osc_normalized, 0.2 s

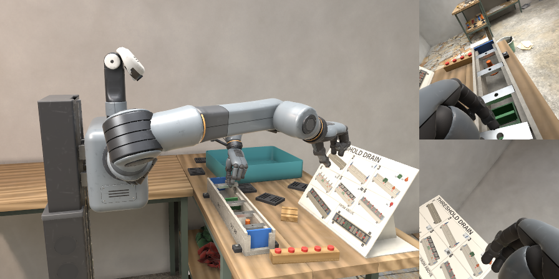R 589 -343 329, 45 22 -87, 79 37 50, 31, tips 17 23 124, 26 71 124, 6 70 124, -13 40 66. L 472 132 104, -20 -2 -98, -16 99 2, 8, tips 16 -28 124, 25 -60 125, 6 -45 64, -14 -43 56. Base. Camera 56 -1111 565, 25 94 -21, 97 -25 0

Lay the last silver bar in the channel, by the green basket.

[0.000, 0.000, 0.000, 0.000, 0.000, 0.000, 0.35, 0.000, 0.000, 0.000, 0.000, 0.000, 0.000, 0.000, 0.000, 0.000, 0.000, 0.000, 0.000, -0.003, -0.001, -0.011, 0.000, 0.000, 0.000, 1.00, 0.000, 0.006, 0.003, 0.000, 0.000, 0.000, 0.000, 0.000, 0.000, -0.001, -0.005, 0.006, 0.000, 0.000, 0.000]
